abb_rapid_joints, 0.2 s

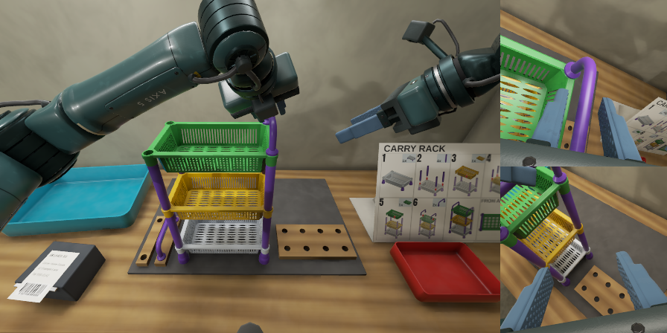R joints 74 60 -42 115 -85 78 4, 470 -187 1180, 47 56 -69, 77 -64 0, 66. L joints 93 14 -65 102 -125 92 89, 515 -40 1193, 69 -27 -67, 0 -93 38, 33. Torso joints 408. Base. Head 0 36. Camera 117 0 1352, 81 0 -59, 0 -100 0
T_ROB_R: MoveAbsJ [73.9,60.2,-41.7,115.4,-85.1,77.6,3.7], vmax, fine, tool0;
T_ROB_R: g_MoveTo 66.3;
T_ROB_L: MoveAbsJ [92.8,14.5,-64.9,102.3,-124.7,91.9,88.9], vmax, fine, tool0;
T_ROB_L: g_MoveTo 32.7;
Set_torso [408.4];
Set_base [0.0,0.0,0.0];
Set_head [0.0,36.2];

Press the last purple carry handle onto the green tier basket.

T_ROB_L: MoveAbsJ [94.6,15.5,-62.9,103.6,-122.2,94.2,88.8], vmax, fine, tool0;
Set_base [-0.1,-0.1,0.0];
Set_head [0.1,36.2];
